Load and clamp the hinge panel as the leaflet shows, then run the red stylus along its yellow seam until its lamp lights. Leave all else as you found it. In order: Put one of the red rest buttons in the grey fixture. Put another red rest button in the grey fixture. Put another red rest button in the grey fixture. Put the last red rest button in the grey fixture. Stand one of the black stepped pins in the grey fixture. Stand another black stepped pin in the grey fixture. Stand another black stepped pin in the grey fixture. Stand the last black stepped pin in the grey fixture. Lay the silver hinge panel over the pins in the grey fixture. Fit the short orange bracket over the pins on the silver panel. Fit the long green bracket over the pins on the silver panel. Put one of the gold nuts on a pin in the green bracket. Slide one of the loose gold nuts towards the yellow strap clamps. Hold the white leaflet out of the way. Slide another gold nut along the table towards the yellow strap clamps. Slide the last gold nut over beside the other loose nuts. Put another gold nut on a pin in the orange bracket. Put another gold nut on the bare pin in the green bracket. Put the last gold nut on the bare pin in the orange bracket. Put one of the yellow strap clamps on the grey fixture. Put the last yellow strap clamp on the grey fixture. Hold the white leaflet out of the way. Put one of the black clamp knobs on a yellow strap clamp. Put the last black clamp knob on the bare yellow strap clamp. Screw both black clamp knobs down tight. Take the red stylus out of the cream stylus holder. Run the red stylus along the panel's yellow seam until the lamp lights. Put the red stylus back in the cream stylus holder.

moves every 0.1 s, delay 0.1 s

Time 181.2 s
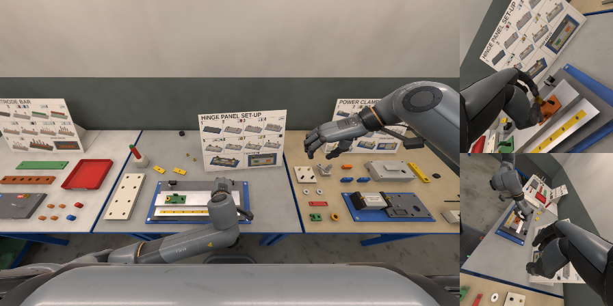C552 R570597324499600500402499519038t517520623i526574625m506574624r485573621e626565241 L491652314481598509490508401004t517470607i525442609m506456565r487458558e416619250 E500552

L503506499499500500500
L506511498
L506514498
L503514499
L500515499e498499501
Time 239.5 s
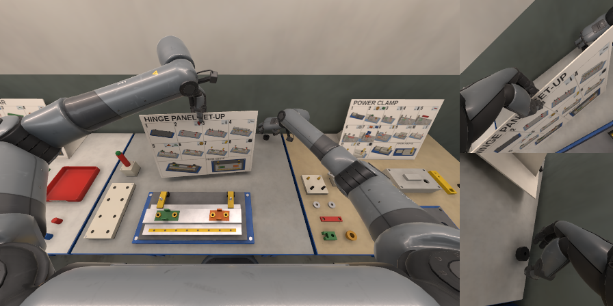C552 R553653406514591540406500535054t517512623i527582625m506582624r487540567e582590295 L473593362502596472496472404000t517461623i524447625m506449623r487452621e399557298 E500552

R497517501
R498520500
R500518499t500503500i500497500m500498500
R500511499t500506500i500495500m500495500
R500504500
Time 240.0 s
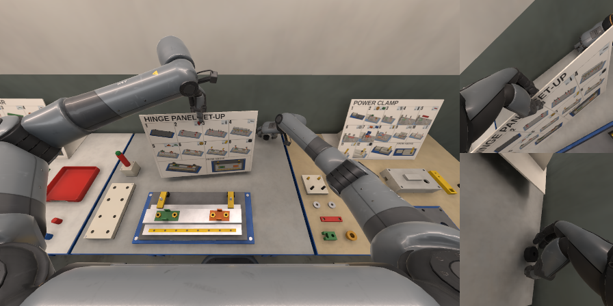C552 R553661406514591540406500535053t517512623i527582625m506582624r487540567e577591296 L473593362502596472496472404000t517461623i524447625m506449623r487452621e399557298 E500552

Rt500504500i500495500m500495500
Rt500504500i500495500m500495500
Ri500495500
Rt500503500i500495500m500496500
Rt500504500i500495500m500496500
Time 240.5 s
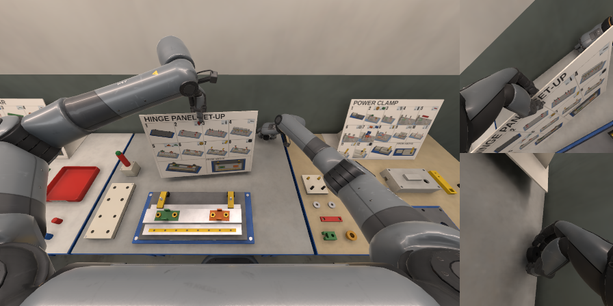C552 R552662406514591540406499535038t517519623i526574625m506574624r487540567e576591297 L473593362502596472496472404000t517461623i524447625m506449623r487452621e399557298 E500552

Ri500495500m500496500
Rt500504500i499495500m500496500
Rt500499500i500499500m500496500
Rm500496501
Rt500501500i500497499m500501500
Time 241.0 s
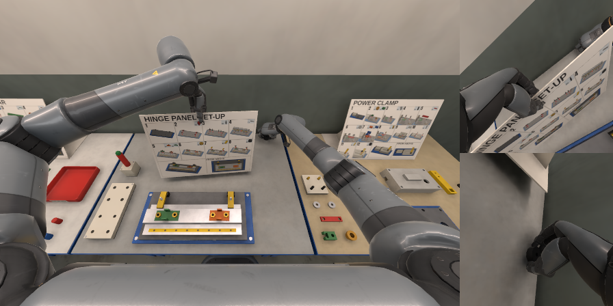C552 R552662406514591540406499535031t517521624i526570625m506568624r487540567e576591297 L473593362502596472496472404000t517461623i524447625m506449623r487452621e399557298 E500552

Rt500510499i500494499m500499499r500500499
Rt501517497i499492499m500496498r500500497
R501495498t501518496i499491498m500493498
R502485495t502517496i499489498m500492498r500500497
R505476486500501500500r500500497
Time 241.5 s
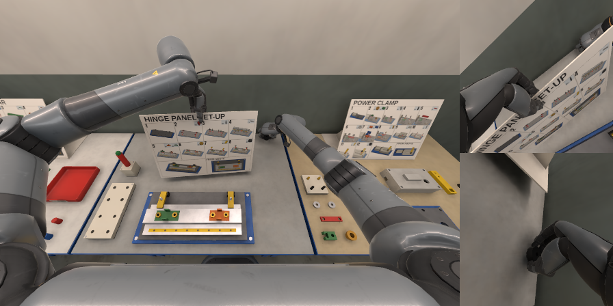C552 R553661406514591540406500535029t516523624i526570625m506568624r487540564e577591296 L473593362502596472496472404000t517461623i524447625m506449623r487452621e399557298 E500552

R509471472500503500500m500492497r500500497e546503470
R511472459500504500500t503518496i499488497r500500497 Lt504473488m500506497
R510473452500504500500t503519495m500492497r500500497
R507477449500504500500
R504482447500505500500r500501497
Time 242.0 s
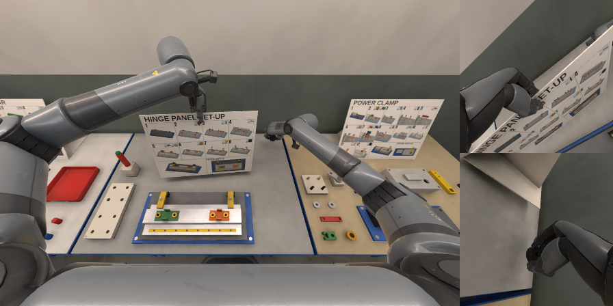C552 R557648390517590539408500540028t517523624i526569625m506567624r487540560e599592280 L473593362502596472496472404000t517461623i524447625m506449622r487452621e399557298 E500552

R502487445500506500500
R500490444499506500500
R500492444499506501500r500501499
R499492444500506501500
R497492444500506500500
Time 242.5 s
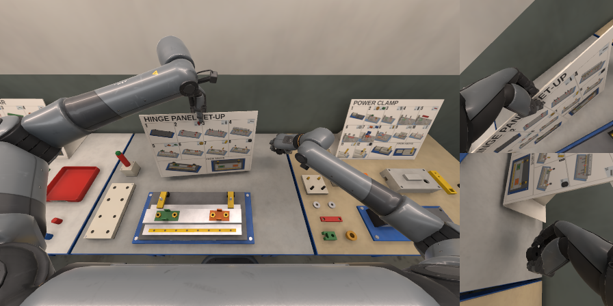C552 R558641361521590537413499549028t517523624i526569625m506567624r487541557e613592255 L473593362502596471496472404000t517462623i524447625m506449622r487452621e399557298 E500552

R493492445499506500500e505501454
R487493447499507500500
R480494449499508499500
R479495459500507499500
R484497476500504500500
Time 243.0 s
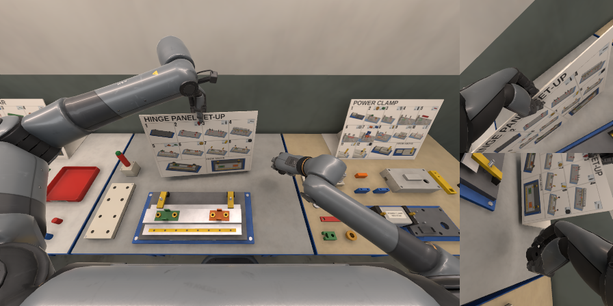C552 R553637332525591534420499559028t517523624i526569625m506567624r487542557e614593231 L473593362502596471496472404000t517462623i524447625m506449622r487452621e399557298 E500552

R489499488499503500500
R491500492499502500500
R491499493500502500500
R491499492500502500500
R490498491500502500500e489512494
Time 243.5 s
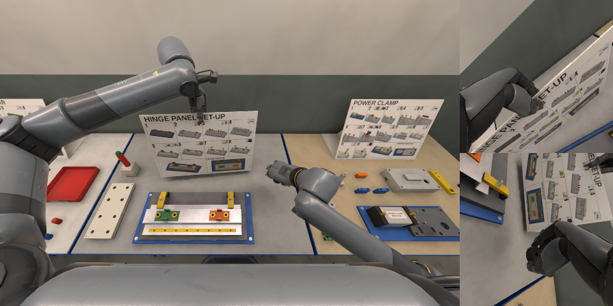C552 R546636323527591533423500564028t517523624i526569625m506567624r487542557e610598226 L473593362502596471496472404000t517462623i524447625m506449622r487452621e399557298 E500552

R488499491e466531481
R488499492500502500500e434548466
R482499489500504500500e424544467
R465499483500507499500e439528483
R451498483500508499500e454519499
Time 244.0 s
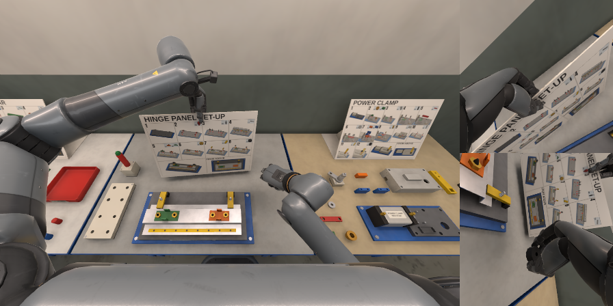C552 R539635319527591531426499567028t517523624i526569625m506567624r487542557e587614215 L473593362502596471496472404000t517462623i524447625m506449622r487452621e399557298 E500552

R446498488500508500500
R445501492500507500500
R447504495500505500500
R455506497e481508522
R467506498e494505522
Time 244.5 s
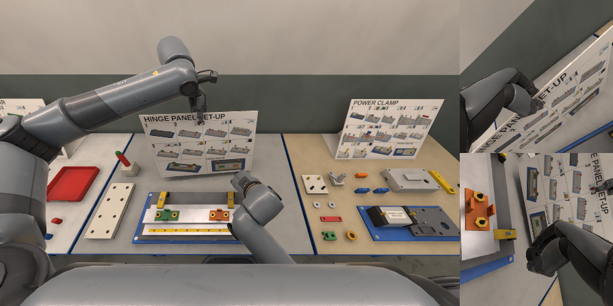C552 R512635313532591527436500577028t517524624i526569625m506567624r487542557e565623219 L473593362502596471496472404000t517462623i524447625m506449622r487452621e399556298 E500552

R482505499e497502513
R493502500500500501500e497500504
Re499500500
R500500499
R500500499
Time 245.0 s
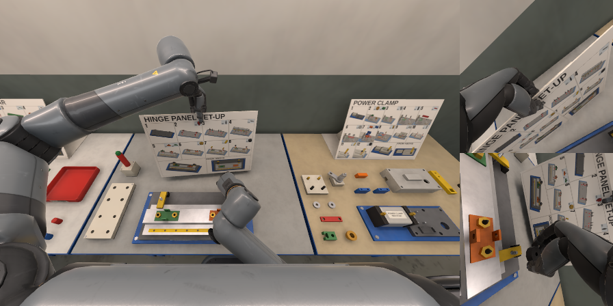C552 R502637313532591527436499577028t517524624i526569625m506567624r487542557e562624225 L473593362502596472496472404000t517462623i524447625m506449622r487452621e399557298 E500552

R499503497499500501500
R496509491499501502500
R495513489499501503500
R496514491499500502500
R498514495
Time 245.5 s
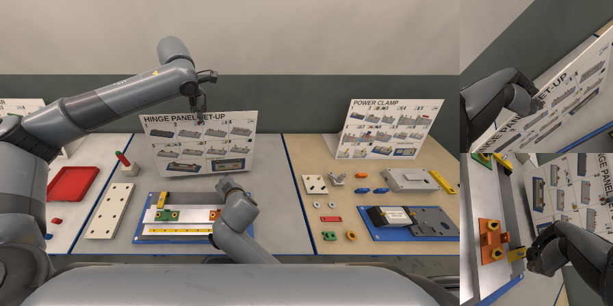C552 R501641310530592526437499578028t517524624i526569625m506567624r487542557e563624222 L473593362502596471496472404000t517462623i524447625m506449622r487452621e399556298 E500552

R499514498
R500513499
hold
hold
R501500499t501518495m500492497r500501500
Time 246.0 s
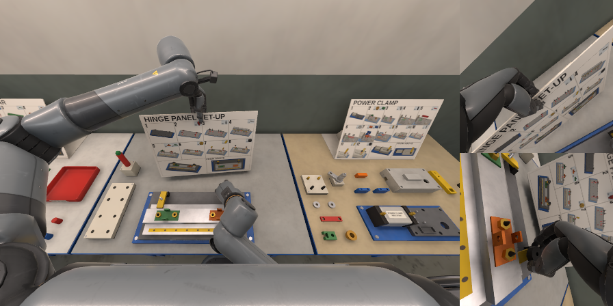C552 R500646309529592526437499577028t516524623i526569625m506567624r487542557e565623220 L473593362502596471496472404000t517462623i524447625m506449622r487452621e399557298 E500552

hold
hold
Rt501513497i499490497m500493497 L512499499
R501498499t501504499i500496499m500498499 L524499500
Rt500499500i500501500m500501500 L536499499
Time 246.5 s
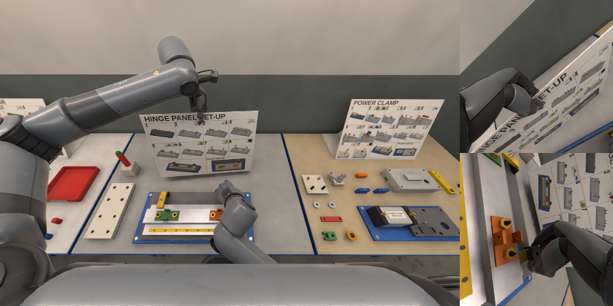C552 R500647309529592525437499577028t516524623i526570625m506567624r486543557e565623220 L475593362502596472496472404000t517462623i524447625m506449622r487452621e400557299 E500552

Rt500499500i500501500m500501500 L544498499
Rt500498500i500501500m500501500 L547498499
R500497500t500498500i500502500m500502500 L547499499
R500489500t500494500i501506500m500506500r500499501 L547500499e535496515
R502480500499499501500i501506499m500508499r500499505 L546499499
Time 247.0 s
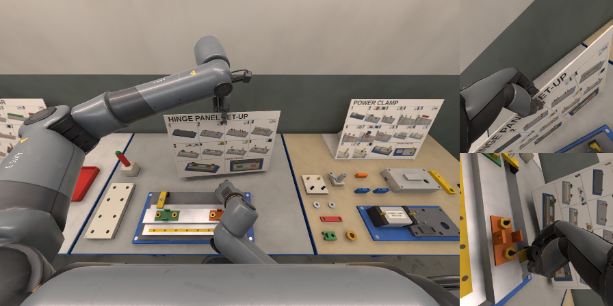C552 R500646309529592525437499577033t516522623i526573625m506570625r486543557e565623220 L497593362502596471496471404000t517462623i524447625m506449622r487452620e416558308 E500552

R509471502496494501500t501496500i500503499m500506499r500497507 L541501499
R518466507493489501500m500502500r500498507 L533506499
R523471514491485502500i500499500r500499505 L520512500
R524481520490482503500r500500503 L508517502
R526490521490481503500 L501517507
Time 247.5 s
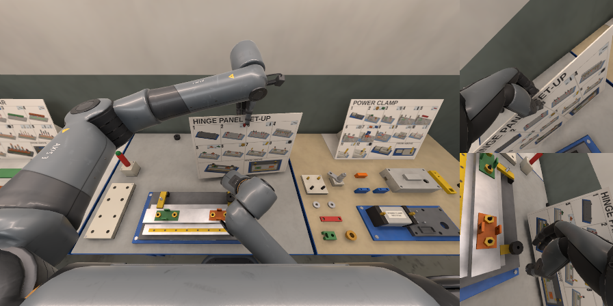C552 R506632312524595521426503567044t517517623i526578625m506577624r487540565e565624227 L516596362502596471496471404000t517462623i524447625m506449622r487452621e432557313 E500552

R529495518491482503500r500500501 L498513513
R529498508491482504500 L498509517
R527499497492481505500 L499508518
R524499490492481505500 L499508518
R522499487492481505500 L498507517
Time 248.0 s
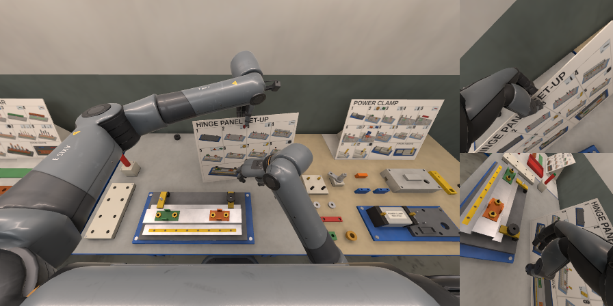C552 R521630318512599512407507536043t517517623i526577625m506577625r487540566e572623237 L516603369502596471496471404000t517462623i524447624m506449623r487452621e435560313 E500552

R521500485493482505500 L498506516501500500500
R520501485493483505500e521493500 L498506514t502479491i499515493m500504497r500504498
R516500487494487503500e525491501 L499504508t501493498i500505498m500502499r500502499
R512500490496492502500e519493501 L500502502t500501500i500499500m500499500r500499500
R506501494497496501500e510497500 Lt500501500i500499500m500499500
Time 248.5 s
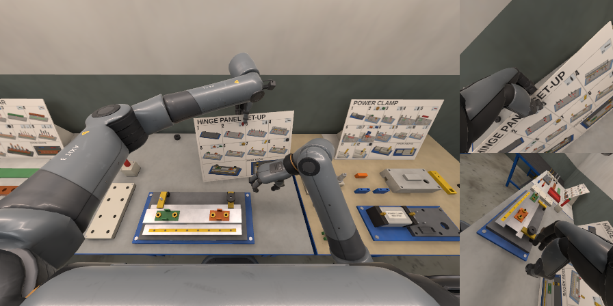C552 R531629310501600502400501505043t517517623i526577625m506577625r487540566e581621237 L515606376502596471496471404000t517462623i524447625m506448623r487451621e438560313 E500552

R501501497 Lt500502500i500498500m500498500r500498500
Lt500502500i500498500m500498500r500498500
L500500501t500505500i501494500m500494500r499493499
L500493502t500512500i501488500m500488501r499487500
L500486504t500517500i501484500m500484501r499484500
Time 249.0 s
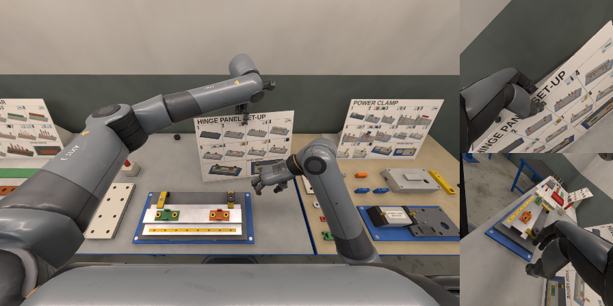C552 R533629309500600500400500501043t517517623i526577625m506577625r487540566e583620237 L515606376502596472496472404005t517466623i524443625m506445623r487447621e438560314 E500552

L499481505t500512500i501487500m500486501r498483500e502487502
L499479505m500491501r499489500
L499481505
L500486504r500498500
Lr500499500
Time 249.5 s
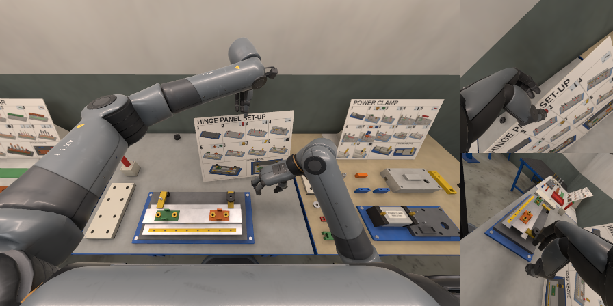C552 R533629309500600500400500501043t517517623i526577625m506577625r487540566e583620237 L515597379502596472496472404037t517480623i526427625m506427625r485427621e440555314 E500552

L500498501
hold
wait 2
Lt500503501i500495501m500498500r500501500
Lt499513502i501485502m500489502r501513494
Lt500524500i502474500m500478501r502529476
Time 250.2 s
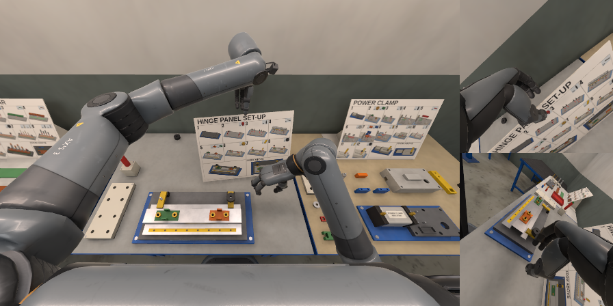C552 R533629309500600500400500501043t517517623i526577625m506577625r487540566e583620237 L515595380502596472496472404039t517481624i526425625m506426625r485426621e441554314 E500552

Lt500527498i502475498m500472500r502532457
Lt500520496m500477498r501519458
Lt500511497i501492497r500506473
Lr500499488
Lr500500493
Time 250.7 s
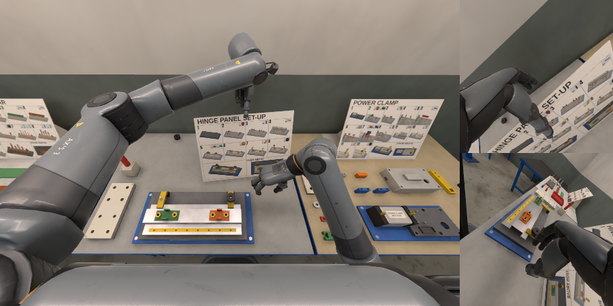C552 R533629309500600500400500501043t517517623i526577625m506577625r487540566e583620237 L515595380502596472496472404096t516512622i529396624m506395625r487460573e440554314 E500552

hold
Lr500500498
hold
hold
L499498499
L493491499
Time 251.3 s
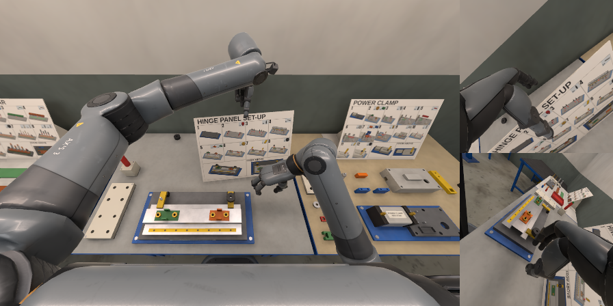C552 R533629309500600500400500501043t517517623i526577625m506577625r487540566e583620237 L515595380502596472496472404096t517513622i529398625m506393625r487460567e440554314 E500552

L485483499501501500500t500490502i500501500m500503500
L475484499504506500500t500489502i500503500m500509500
L465490498507513501500t500488502i500505500m500512500
L454496498508516502500t500488501i499507499m500512500
L448498499509517502500t500488500m500512500e448504483
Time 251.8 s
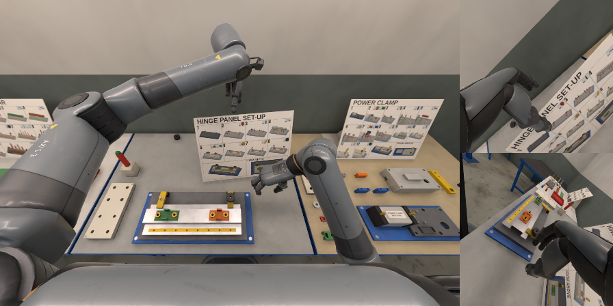C552 R533629309500600500400500501043t517517623i526577625m506577625r487540566e583620237 L503589379498598479484479404081t517502624i528406627m506403624r487460567e429553313 E500552

L446500501509517502500t500489500m500512500e449502479
L446500503509517502500t500495500i500504499m500505500e452502475
L447500505509516502500t500496500i499508499m500505500e457500474
L448500508509516502500t500496500i500501500m500501500
L449500511508517503500t501485499i500503500m500507499r500500498
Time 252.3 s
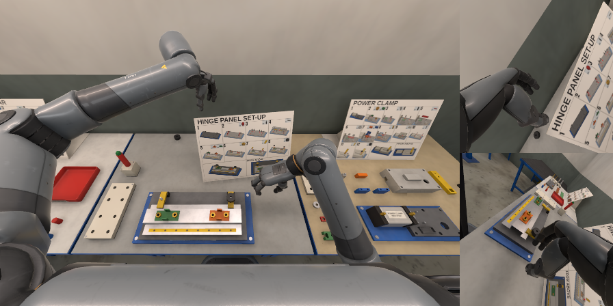C552 R533629309500600500400500502043t517517623i526577625m506577625r487540566e583619237 L474589382491600499455495411058t517490624i527415625m506415625r487460567e403554302 E500552

L449500514508517505500t500499500i500503500m500502500r500500499
L448500518508516506500t500492499i499508499m500505499r500500499
L449500521508516507500t499507500i500503500m500499501r500500501
L451500524508516507500
L453502526508516508500t500507500
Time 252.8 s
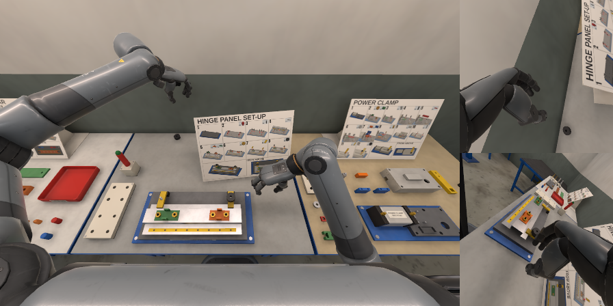C552 R533629309500600500400500502043t517517623i526577625m506577625r487540566e583620237 L446589392484597518430502429048t517484623i527419625m506420624r487460566e391553291 E500552

L456505526508516508500m500499500
L462512523507516507500
L469524520506512506500e505508504
L476537516504508504500e506511504
L485547509
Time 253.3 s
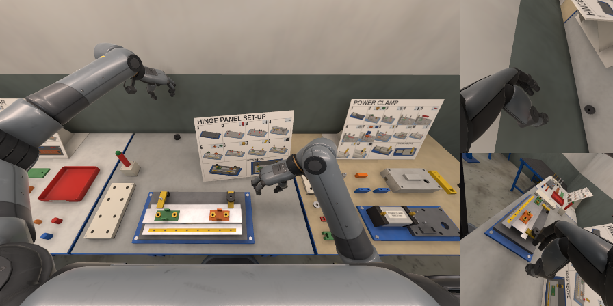C552 R533629309500600500400500501043t517517623i526577625m506577625r487540566e583620237 L426597405480592534414500449054t517489623i527418625m506418625r487460567e392556292 E500552

L493553504
L498556501
L500557500
L501557500
L500556500
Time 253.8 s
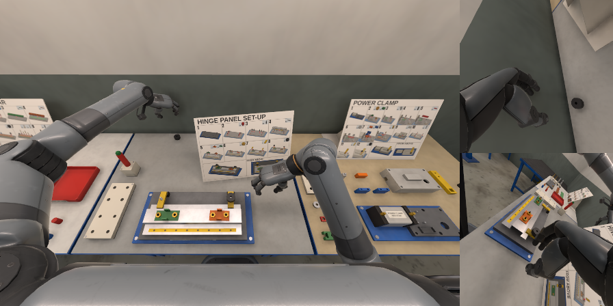C552 R533629309500600500400500501043t517517623i526577625m506577625r487540566e583620237 L423626407480591535413500451054t517489623i527418625m506418625r487460567e396567293 E500552

L500554500e515520504
L500550500
L500539500
L500527499
L500513500
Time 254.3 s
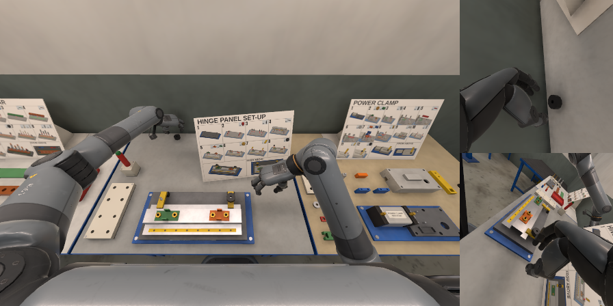C552 R533629309500600500400500502043t517517623i526577625m506577625r487540566e583620237 L423652406480591535413500451054t517489623i527418625m506418625r487460567e404578296 E500552

hold
hold
L500499499
hold
hold
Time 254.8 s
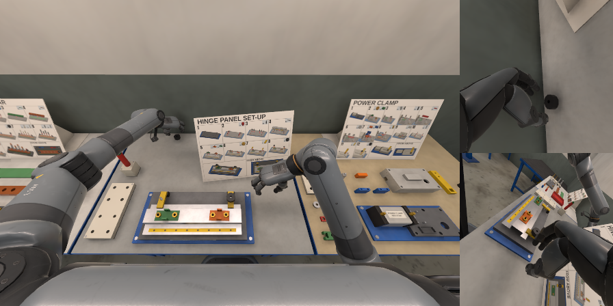C552 R533629309500600500400500501043t517517623i526577625m506577625r487540566e583620237 L423654406480591535413500451054t517489623i527418625m506418625r487460567e406580296 E500552

L500509500501500501500
L500519500
L500523500
L500519501t500496500i500503500m500503500
L500512501t500494500i500505500m500505500
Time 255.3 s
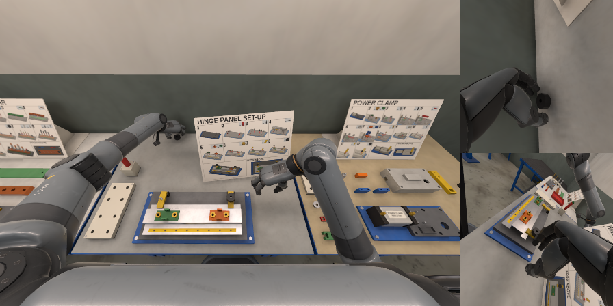C552 R533629309500600500400500501043t517517623i526577625m506577625r487540566e583620237 L423661406479591536413500451054t517489623i527418625m506418625r487460567e410583297 E500552

L500504500m500505500
Lt500496500i500505500m500505500
L500501499t500496500i499505500m500505500
Li499506500m500505500
Lt500496500i499506500m500505500
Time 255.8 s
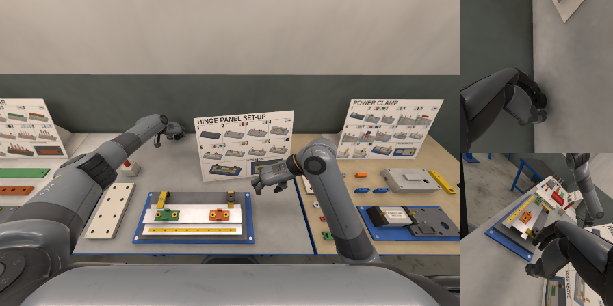C552 R533629309500600500400500501043t517517623i526577625m506577625r487540566e583620237 L423663407479591536413500451039t517482623i526426625m506426625r487460567e413584298 E500552

L500500500t500496500i499506500m500505500
Lt500496500i499506500m500505500
Lt500501500i500501500m500505500
Lm500505500
Lm500506500
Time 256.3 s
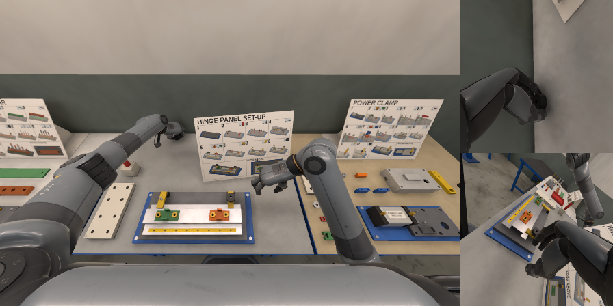C552 R533629309500600500400500501043t517517623i526577625m506577625r487540566e583620237 L423663407479591536413500451032t517480624i526430625m506433625r487460567e413584298 E500552

Lt500496499i500504499m500501499
L500499500t501488498i499507498m500503498r500500498
L500491496t501487498i499507498m500503498r500500497
L501483489500499500500t501487498i499507498m500505498
L501481476500497500500t501487497r500500497e456488474
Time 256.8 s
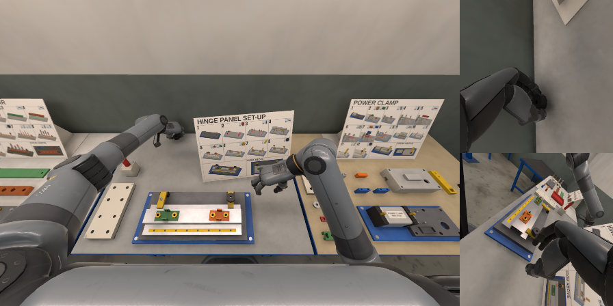C552 R533629308500600500400500501043t517517623i526577625m506577625r487540566e583619237 L423661405479591536413499450029t517479623i525432625m506435624r487460564e410583297 E500552

L503483463500495499500t501486497i499508498r500500497e453486467
L504489455500494499500t501484497i499509498m500506498e458491462
L505495452500494499500t501483497i499510498m500507498r500500497e466499459
L505500459500495499500t502482496m500508497e477503465
L504500471500496500500r500499497
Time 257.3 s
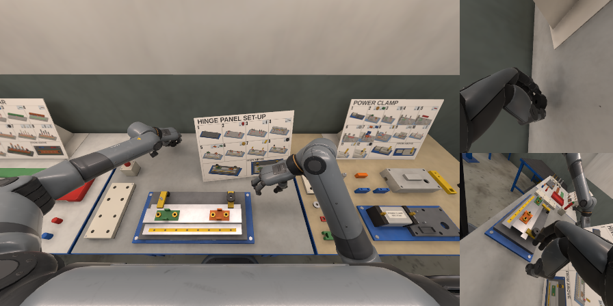C552 R533629309500600500400500501043t517517623i526577625m506577625r487540566e583620237 L424654385476591534418500442028t516478623i525432625m506435624r487460560e389579280 E500552

L502500484500498500500
L500500494i499511497r500499498
hold
hold
Lr500499499 B499500500
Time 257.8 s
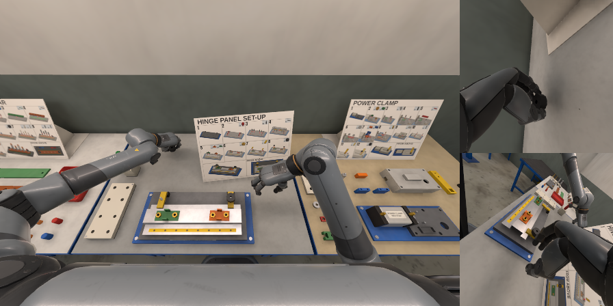C552 R533630309500600500400500501043t517517623i526577625m506577625r487540566e583620237 L425655379475591533420500440028t516478623i525432625m506435624r487458557e385580272 E500552

Lt502483496i499510497m500507497 B490500500
Lt502488498i499508498m500505498 B475500500
B460500500
B449500500
B444500500
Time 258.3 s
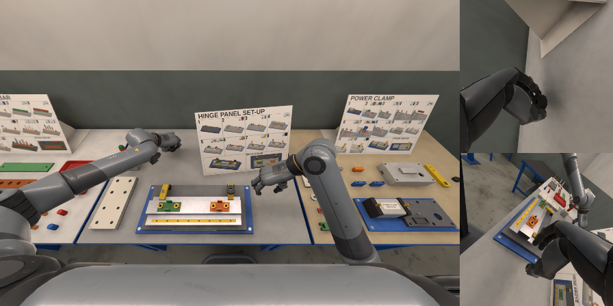C553 R533630308500600499400500501043t517517623i526577625m506577625r487540566e583619238 L425655378475591533420499440029t517479623i525432625m506435624r486457557e385580273 E500552

B444500500
B449500499
B459500499
B473500500
B488500500
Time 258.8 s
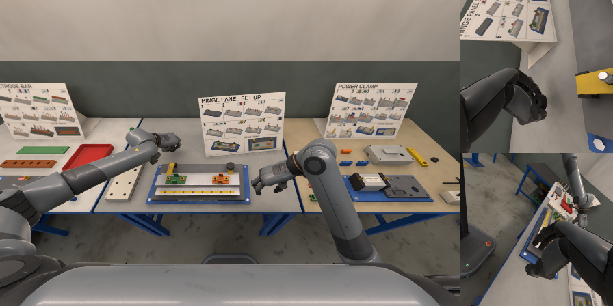C552 R533629309500600500400500501043t517517623i526577625m506577625r487540566e583620239 L425654379475591534420500440029t517479624i525432625m506435624r486457557e385580275 E500552

hold
hold
hold
hold
hold
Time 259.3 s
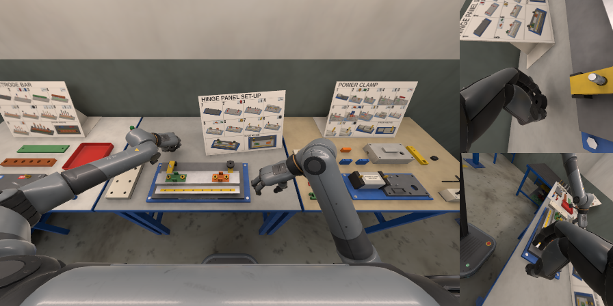C552 R533630308500600499400500501043t517517623i526577625m506577625r487540566e583619236 L425655378475591533420500440029t517479624i525432625m506435624r486457557e385580271 E500552

hold
R500500501
hold
hold
R500499499
